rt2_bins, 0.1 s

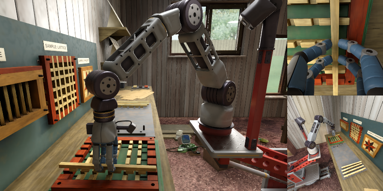R 774 365 924, 0 0 -100, 1 100 0, 9, tips 19 -12 147, 18 13 146, -18 12 146, -18 -12 146. Camera 657 808 1245, 1 -97 -23, -100 -1 0

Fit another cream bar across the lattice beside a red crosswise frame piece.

0 126 127 126 128 130 128 255 128 130 127 128 126 127 128 126 127 128 130 127
